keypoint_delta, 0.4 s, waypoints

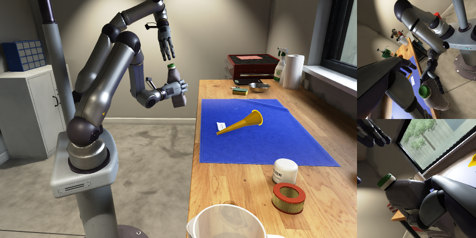R -31 318 1281, 9 12 99, 98 -20 -6, 61, tips 17 17 137, 26 94 138, 5 95 138, -16 95 134. L -66 160 1285, 21 97 7, -4 -6 100, 106, tips 16 19 132, 29 -122 133, 6 -122 135, -18 -122 131. Camera 470, -1 38 92, 100 3 0

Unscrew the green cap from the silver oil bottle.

R500499500514497500485503502t507556477i497465493m500478496r500491500 L511525500498500489498500511t500484505i499515505m500517503r502519503
